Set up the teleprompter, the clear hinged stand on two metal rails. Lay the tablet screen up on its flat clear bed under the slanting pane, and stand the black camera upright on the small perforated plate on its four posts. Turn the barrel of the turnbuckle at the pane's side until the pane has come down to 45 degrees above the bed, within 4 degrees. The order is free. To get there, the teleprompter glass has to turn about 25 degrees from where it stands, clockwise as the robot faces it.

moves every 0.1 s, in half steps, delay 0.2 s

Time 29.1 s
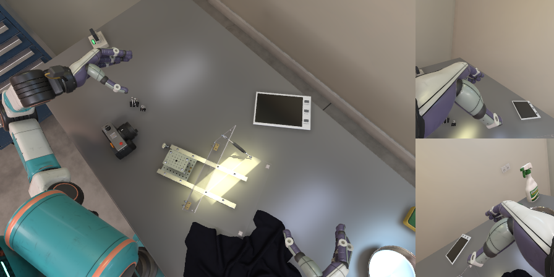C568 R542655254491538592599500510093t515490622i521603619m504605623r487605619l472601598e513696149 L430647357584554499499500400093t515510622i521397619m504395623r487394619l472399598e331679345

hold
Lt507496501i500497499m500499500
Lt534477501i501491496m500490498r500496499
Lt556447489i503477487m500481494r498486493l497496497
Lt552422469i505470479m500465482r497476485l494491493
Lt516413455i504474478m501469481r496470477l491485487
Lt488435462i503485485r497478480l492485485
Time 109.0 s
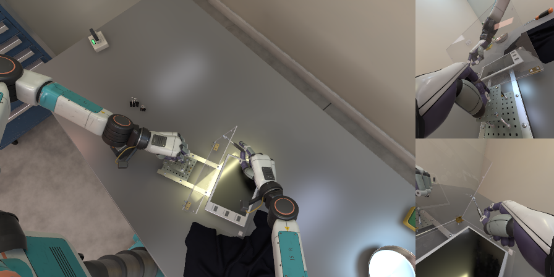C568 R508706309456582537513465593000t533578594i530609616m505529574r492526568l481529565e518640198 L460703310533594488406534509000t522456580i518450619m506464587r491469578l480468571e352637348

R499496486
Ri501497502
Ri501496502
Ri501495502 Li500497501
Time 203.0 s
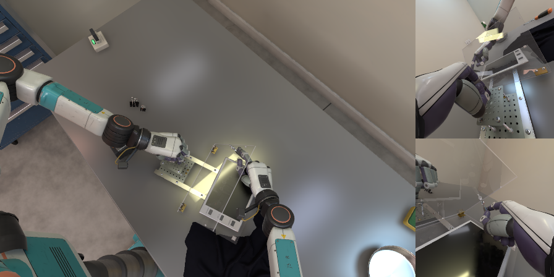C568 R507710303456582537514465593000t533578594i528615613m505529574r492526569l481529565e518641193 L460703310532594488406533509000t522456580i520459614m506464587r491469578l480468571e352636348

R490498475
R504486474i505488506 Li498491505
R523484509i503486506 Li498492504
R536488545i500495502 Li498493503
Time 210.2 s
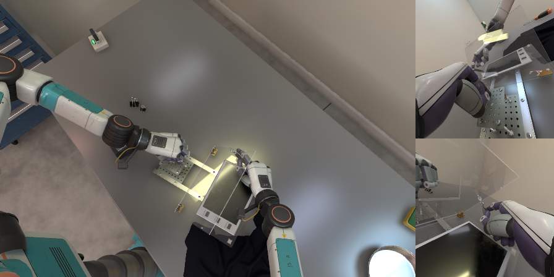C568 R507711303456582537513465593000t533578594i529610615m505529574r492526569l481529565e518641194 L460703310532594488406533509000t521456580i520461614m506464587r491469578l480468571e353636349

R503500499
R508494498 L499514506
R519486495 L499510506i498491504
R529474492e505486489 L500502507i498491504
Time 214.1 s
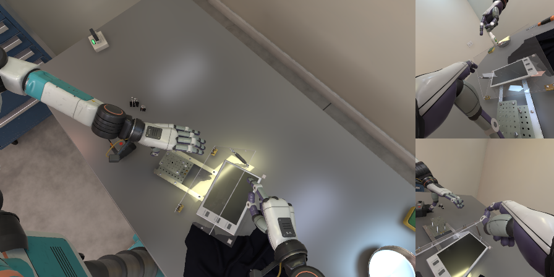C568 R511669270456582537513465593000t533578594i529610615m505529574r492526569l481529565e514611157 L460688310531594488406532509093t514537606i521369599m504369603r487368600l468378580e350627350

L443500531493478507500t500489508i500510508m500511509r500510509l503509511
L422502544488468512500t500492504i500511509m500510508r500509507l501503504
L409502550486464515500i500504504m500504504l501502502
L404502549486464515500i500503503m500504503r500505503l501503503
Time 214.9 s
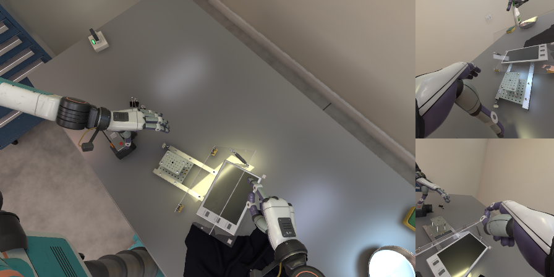C568 R511669270456582537513465593000t533578594i529610615m505529574r492526569l481529565e514611157 L432689325523596485407518469093t515523616i521382610m504382615r487382611l472386589e321621336

L414502537488468512500t500499500i500501501m500499500e441484436
L434502528491476511500t500502498i500498499m500499500
L457502516495486509500
L483500508
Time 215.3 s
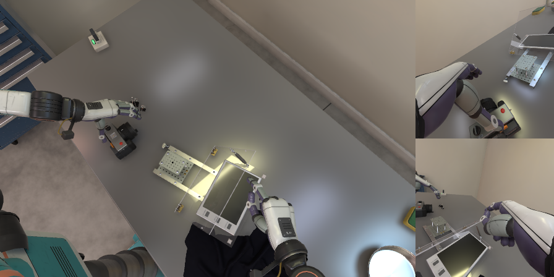C568 R510669270456582537513465593000t533578594i529610615m505529574r492526569l481529565e514611157 L411690335518596481418505443093t515516619i521388614m504385616r487382611l472387590e305617321

hold
hold
Lt500501500
hold
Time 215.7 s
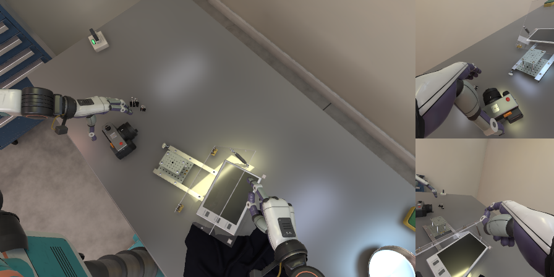C568 R511669270456582537513465593000t533578594i529610615m505529574r492526569l481529565e514611157 L406690337516597480421500438093t515522616i521384611m504383616r487382611l472387590e303615318

hold
L501500498
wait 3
L498514499
L496532500
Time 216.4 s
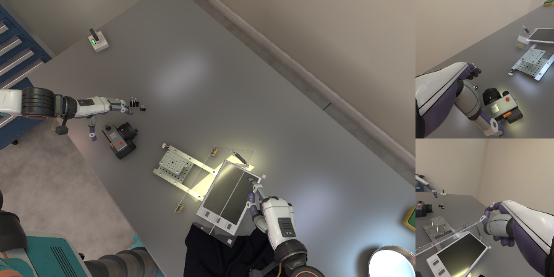C568 R511669270456582537513465593000t533578594i529610615m505529574r492526569l481529565e514611157 L406690337516597480421500438093t515523616i521384611m504383616r487382611l472387590e303615318

L496548500498498499500
L498558499
L498556499
L498550499
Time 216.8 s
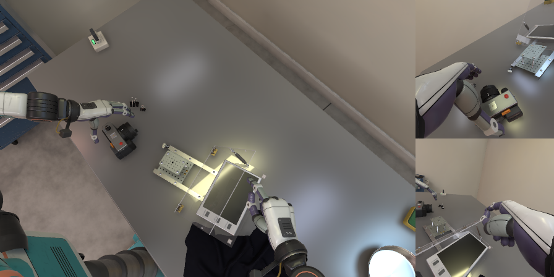C568 R511669270456582537513465593000t533578594i529610615m505529574r492526569l481529565e514611157 L405695337516597480421500438093t515523616i521384611m504383616r487382611l472387590e304616320

L498536499
L500522500
hold
hold
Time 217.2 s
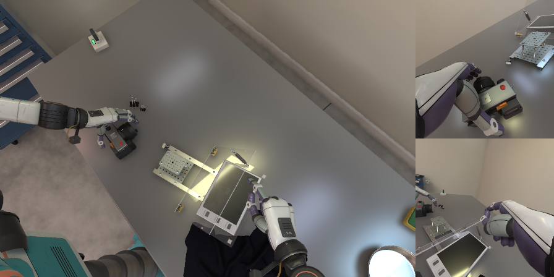C568 R511669270456582537513465593000t533578594i529610615m505529574r492526569l481529565e514611157 L405708336516596479422500438093t515523616i521384611m504383616r487382611l472387590e308619324

hold
hold
Lt500498500i500503501m500502501l500502501
Lt500495502i500506504m500505503r500503503l500505504
Lt500495502
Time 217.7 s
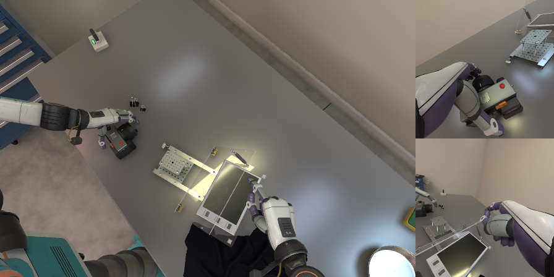C568 R511669270456582537513465593000t533578594i529610615m505529574r492526569l481529565e514611157 L405709337516596479422500438093t515523616i521384611m504383616r487382611l472387590e308620325

Lt500496502i500504503m500504503r500504503l500505504
Li500505503m500504503r500506504l500505504
Li500506503m500504503r500507504l500505504
Lt500498501i500506503m500505503r500507504l500504503
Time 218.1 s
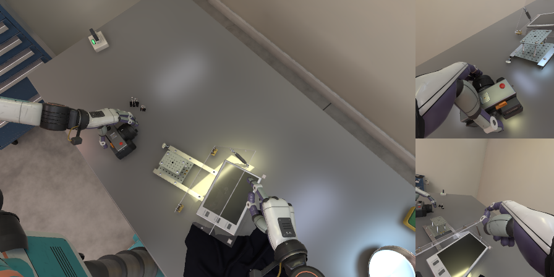C568 R511669270456582537513465593000t533578594i529610615m505529574r492526569l481529565e514611157 L405709337516596479422500438093t515517618i521390616m504388619r487386615l472393595e308620325

Lt500497502i500505503m500506503r500508502l500505503
Lt500496502m500506501r500507501
Li500499500m500506501r500505500l500503502
Lt500495502m500505500r500505500
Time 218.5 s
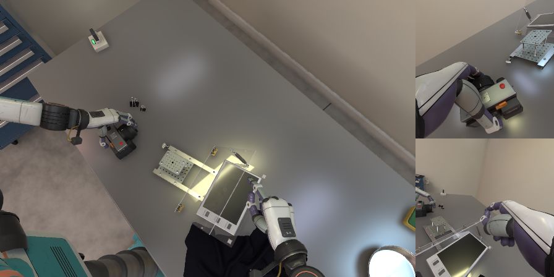C568 R511669270456582537513465593000t533578594i529610615m505529574r492526569l481529565e514611157 L405709337517596479422500438093t515515620i521395619m504395623r487395619l472399599e308620325

Lm500505500r500505500
Lt500496501m500504500r500506500l500502501
Lt500496500m500505500r500501500l500503502
Lt500496500m500505500
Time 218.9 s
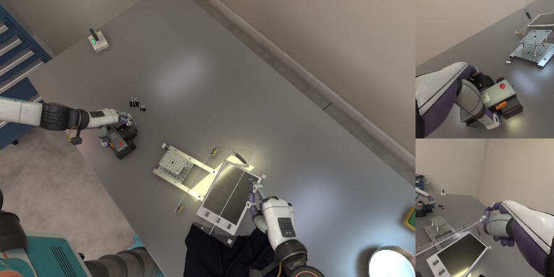C568 R511669270456582537513465593000t533578594i529610615m505529574r492526569l481529565e514611157 L405709337516596479422500438093t515509622i521394618m504401623r487402619l472401600e308620325

L498500499t500495500m500499500l500502501
Lt500494500m500499500l501503501
Lt500492501i500506502m500503500r500502500l500501500
Lt501476501i500515504m500510500r500504501
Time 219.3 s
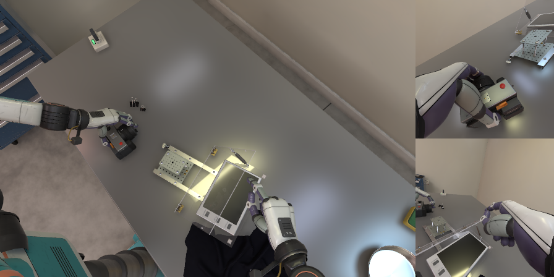C568 R511669270456582537513465593000t533578594i529610615m505529574r492526569l481529565e514611157 L405709337516596479422500438092t515505622i521394618m504402623r487402619l472405602e309620325

Lt502459497i500523505m500516500r500507501
Lt502453494i499523504m500516500r500508501
Lt502453494
hold
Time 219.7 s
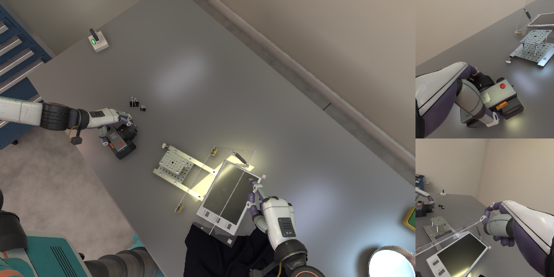C568 R511669270456582537513465593000t533578594i529610615m505529574r492526569l481529565e514611157 L405709337516596479422500438087t515503622i521399620m504404623r487403619l472406602e308620325

Li500519504r501507501
Lt502453493m501515500
L500498500
L498486499
L501466498502502501500
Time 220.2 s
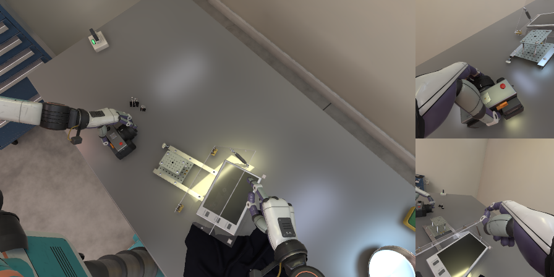C568 R511669270456582537513465593000t533578594i529610615m505529574r492526569l481529565e514611157 L405709337516596479422500438087t515503623i521398620m504404623r487404619l472405602e309619325

L507438497503510499500
L514416492501518498500e485480479
L523412489500526500500
L531420484500534500500
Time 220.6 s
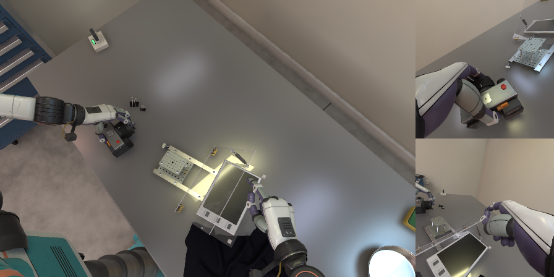C568 R511669270456582537513465593000t533578594i529610615m505529574r492526569l481529565e514611157 L406700336515597479419500442087t515504623i522399620m504405623r488404620l472405602e307617323

L541442476498536499500
L551462470498536499500
L558480467500536500500
L560490467500534500500
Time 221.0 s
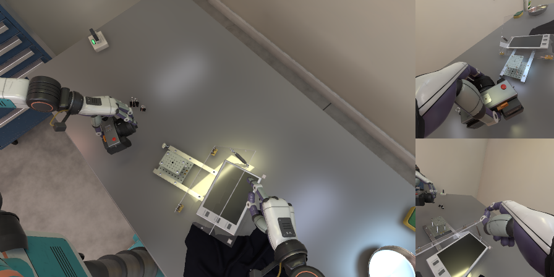C568 R511669270456582537513465593000t533578594i529610615m505529574r492526569l481529565e514611157 L414685332510597476407500464087t515504623i522399620m504405623r488404620l472405602e307614324

L561496465500534500500
L562496463500536500500
L562496463500536500500
L562496463500534500500
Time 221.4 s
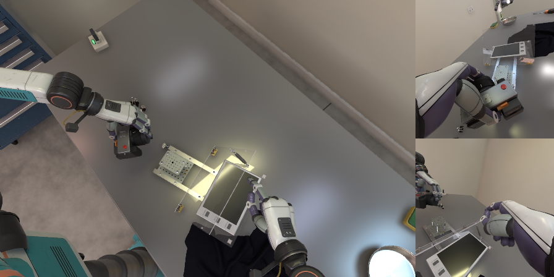C568 R511669270456582537513465593000t533578594i529610615m505529574r492526569l481529565e514611157 L425683325503597474401500488087t515504623i522399620m504405623r488404620l472405602e320619335

L561498465500534500500
L560498464500534500500i498519504e586514536
L557500464500534500500e587512530
L556502466500536500500e586514524
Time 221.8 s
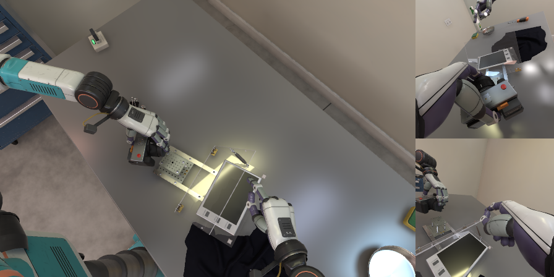C568 R511669270456582537513465593000t533578594i529610615m505529574r492526569l481529565e514611157 L441684316495597474402500519087t515504623i522399620m504405623r488404620l472405602e338624345

L552510469500534500500e586518517
L546516472501532498500e575520511
L527520483500520500500e548512506
L509520494500506500500
